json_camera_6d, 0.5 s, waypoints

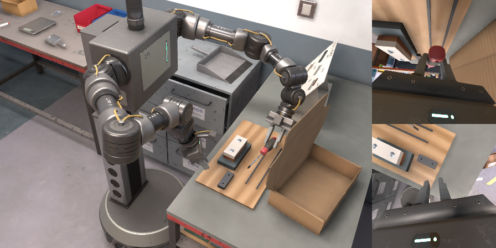R 69 142 1301, 43 66 62, 7 65 -75, 22. L 344 77 1450, -39 91 11, 75 38 -54, 32. Base. Camera 1114, 0 -75 -66
{"right": {"position": [0.069, 0.142, 1.301], "rotation": [0.902, -0.366, -0.230, 0.073, 0.653, -0.754], "gripper": 0.022}, "left": {"position": [0.344, 0.077, 1.450], "rotation": [0.537, 0.130, 0.834, 0.747, 0.385, -0.542], "gripper": 0.032}, "base": [0.000, 0.000, 0.000]}

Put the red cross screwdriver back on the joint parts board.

{"right": {"position": [0.069, 0.143, 1.301], "rotation": [0.902, -0.366, -0.230, 0.073, 0.653, -0.754], "gripper": 0.022}, "left": {"position": [0.358, 0.121, 1.493], "rotation": [0.426, 0.067, 0.902, 0.833, 0.359, -0.420], "gripper": 0.020}, "base": [0.000, 0.000, 0.000]}
